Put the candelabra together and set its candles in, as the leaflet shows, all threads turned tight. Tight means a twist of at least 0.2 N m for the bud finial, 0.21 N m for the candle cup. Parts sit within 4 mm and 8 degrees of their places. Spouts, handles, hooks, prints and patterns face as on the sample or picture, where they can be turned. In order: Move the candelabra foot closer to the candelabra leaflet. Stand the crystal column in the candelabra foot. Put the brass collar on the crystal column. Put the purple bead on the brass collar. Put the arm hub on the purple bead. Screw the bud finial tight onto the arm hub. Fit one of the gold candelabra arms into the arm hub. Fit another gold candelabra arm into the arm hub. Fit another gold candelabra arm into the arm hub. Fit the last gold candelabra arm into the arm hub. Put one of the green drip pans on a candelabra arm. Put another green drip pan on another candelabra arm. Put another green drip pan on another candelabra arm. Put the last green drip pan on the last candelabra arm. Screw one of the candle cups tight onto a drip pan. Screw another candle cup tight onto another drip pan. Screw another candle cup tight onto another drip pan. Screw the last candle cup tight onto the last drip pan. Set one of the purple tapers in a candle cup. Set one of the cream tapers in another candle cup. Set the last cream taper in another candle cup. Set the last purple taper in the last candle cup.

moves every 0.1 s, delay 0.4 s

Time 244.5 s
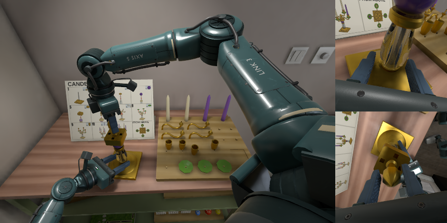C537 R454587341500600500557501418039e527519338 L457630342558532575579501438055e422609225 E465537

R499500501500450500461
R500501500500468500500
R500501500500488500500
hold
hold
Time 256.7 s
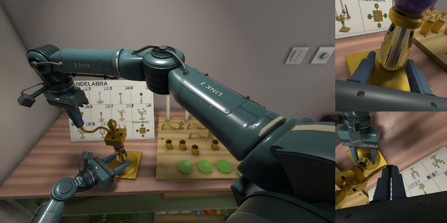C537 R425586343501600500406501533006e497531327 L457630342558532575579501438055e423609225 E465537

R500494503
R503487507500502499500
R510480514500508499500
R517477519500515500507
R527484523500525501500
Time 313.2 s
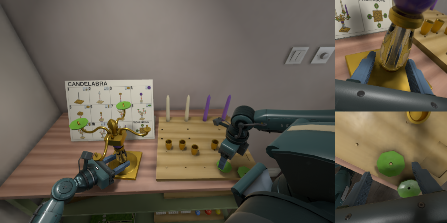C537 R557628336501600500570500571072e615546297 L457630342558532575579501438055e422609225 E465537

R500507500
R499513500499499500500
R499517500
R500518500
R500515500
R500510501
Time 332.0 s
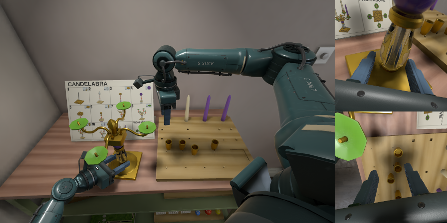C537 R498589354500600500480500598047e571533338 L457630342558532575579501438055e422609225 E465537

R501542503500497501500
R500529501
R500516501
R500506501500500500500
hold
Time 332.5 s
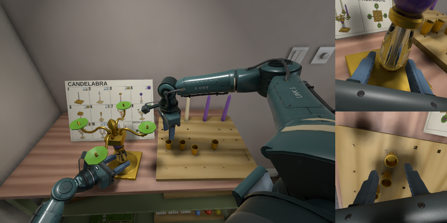C537 R501617360501600500459501591047e570541339 L457630342558532575579501438055e422609225 E465537

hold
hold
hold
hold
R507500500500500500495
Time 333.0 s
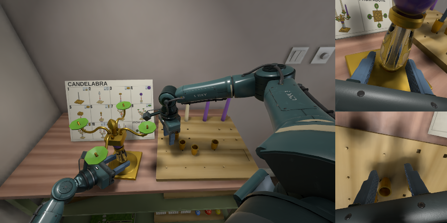C537 R501623360501600500459500591047e569545339 L457630342558532575579501438055e422609225 E465537

R517500499500499500500
R532499499500496500500e527495489
R543498499500493500500
R539495499500488500500
R528494499500483499500
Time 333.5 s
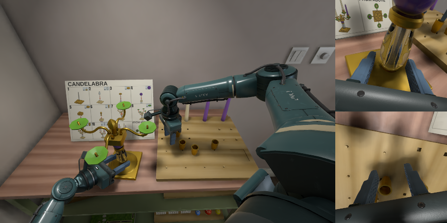C537 R503623360501600500458500591043e570545339 L457630342558532575579501438055e422609225 E465537

R512494500500481499500
R501496501499480499500
R493499501499481500500
R490503501500483500500
R491508501500487500500
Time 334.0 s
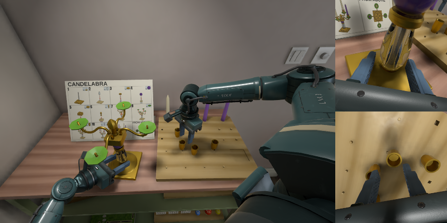C537 R519621359501600500443500582042e585543332 L456630342558532575579501438055e422609225 E465537

R493510501500493499500
R496507500500497500500
R499503500
hold
hold
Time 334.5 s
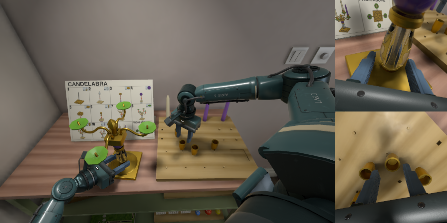C537 R517621359501600500420501560042e583543333 L457630342558532575579501438055e422609225 E465537

R500505500
R500511501
R500516501
R500519501
R500517500
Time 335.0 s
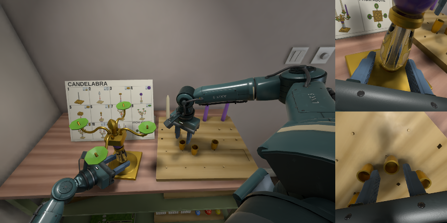C537 R516623359501600500419501558042e582544333 L457630342558532575579501438055e422609225 E465537

R500514500
hold
R500503501
hold
R499500500500500500460
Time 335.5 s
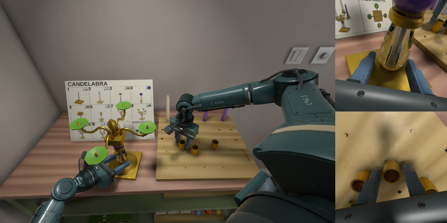C537 R516631359501600500419501558042e580546334 L457630342558532575579501438055e422609225 E465537

R499500500500500500460
R500500500500500500460
hold
hold
hold
R500497501
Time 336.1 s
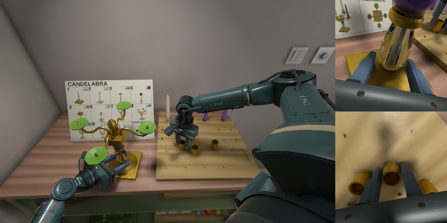C537 R516632359501600500419501558031e579547334 L457630342558532575579501438055e422609225 E465537

R500490501
R499485501e501492500
R499483500
R500487500
R500494501
R500499501499500499500
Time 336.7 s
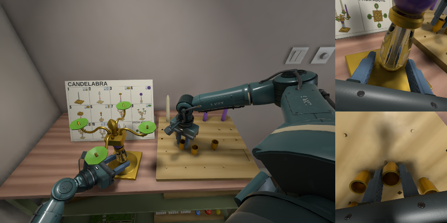C537 R516630359501600500419501558029e580546334 L457630342558532575579501438055e422609225 E465537

hold
R499500500500500500500
R499496500
R499489501
R495476502500498500500
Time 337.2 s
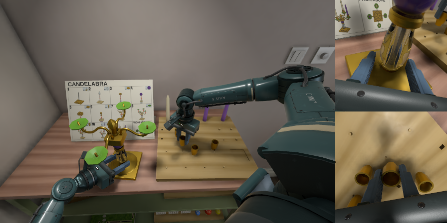C537 R516625359501600500419501558029e581544334 L457630342558532575579501438055e422609225 E465537

R490463502500496500500
R482455503500493500500
R474453503499489500500
R466455504499485499500
R462459503500483499500e468484513
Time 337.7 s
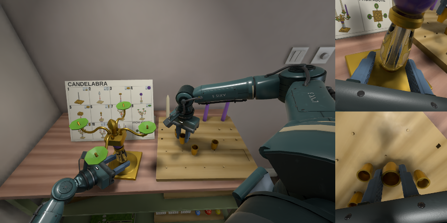C537 R516622359501600500419501558029e581543334 L457630342558532575579501438055e422609225 E465537

R459463502500482500500e464482512
R458468502500481500500
R459473501500480500500
R459475500500480500500
R460478499500481500500
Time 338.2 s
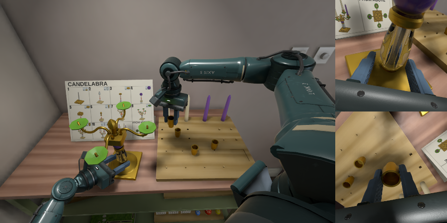C537 R501597361502600500408502538029e571536338 L457630342558532575579501438055e422609225 E465537

R461481497500481500500
R462483497500480500500
R463484496500480500500
R464486495499480500500
R464487494499481500500
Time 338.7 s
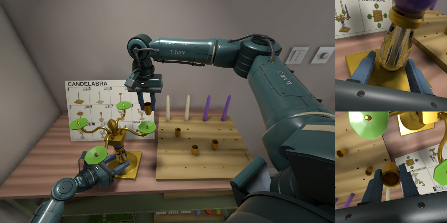C537 R482583361502600500400502507029e550529342 L457630342558532575579501438055e422609225 E465537

R465489494500481500500
R465490493500480500500
R467491492500480500500
R468493491500481500500
R468495490500481500500
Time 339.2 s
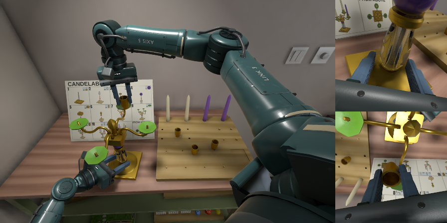C537 R460573358503600499405502468029e531525341 L457630342558532575579501438055e422609225 E465537

R468496488500480500500
R470498487500480500500
R471500487499480500500
R473504487499481500500
R474509486500482500500
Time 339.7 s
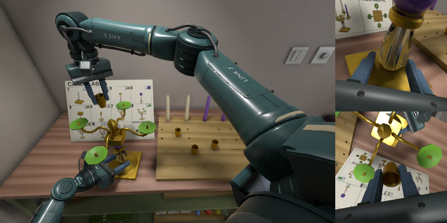C537 R442569353503600500423503436029e512524335 L457630342558532575579501438055e422609225 E465537

R480513487500485500500
R488516492500491500500
R495513497500496500500
hold
hold
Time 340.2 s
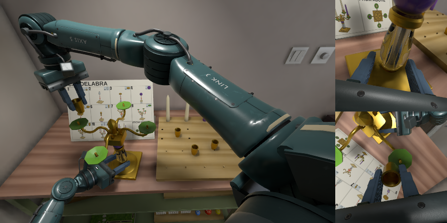C537 R427570345504600500450502413029e497525326 L457630342558532575579501438055e422609225 E465537

hold
hold
R500504501500500501500
R500508501
R500510501
R500509501499500500500
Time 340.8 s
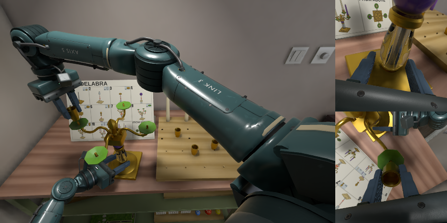C537 R424575343504600500458502409029e494528324 L457630342558532575579501438055e422609225 E465537

R500509501
R501508501
R501505500
hold
hold
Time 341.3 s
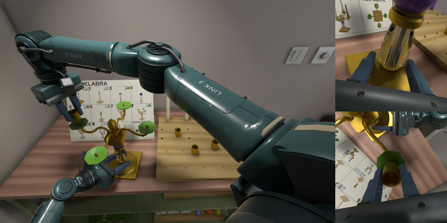C537 R424578343503600500458501409029e495530325 L457630342558532575579501438055e422609225 E465537

R500502501501525500500
R500502501502550500500
R500502501502560500500e501496500
R500502500502561500500
R500502500502562500500
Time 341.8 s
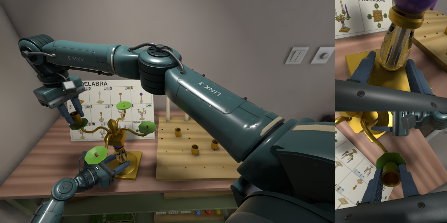C537 R424580343503600500458501409029e495531326 L457630342558532575579501438055e422609225 E465537

R500502500502561500500
R500502501502561500500
R500502501501561500500
R500502501501561500500
R500502501502561500500
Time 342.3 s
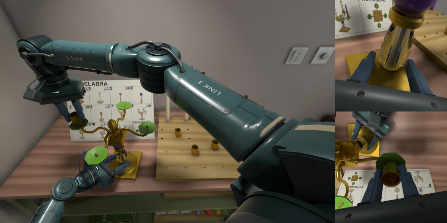C537 R424580343504600501401504488029e495529325 L457630342558532575579501438055e422609225 E465537

R500502500502561500500
R500502500502562500500
R500502501502562500500
R500502501502562500500e501494499
R500502501502561500500
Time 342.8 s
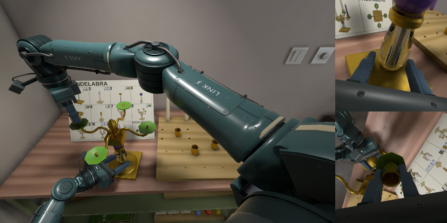C537 R424580343505600500445503583029e494529324 L457630342558532575579501438055e422609225 E465537

R500502501501561500500
R500502501501561500500
R500502501502561500500
R500502500502562500500
R500502500502561500500
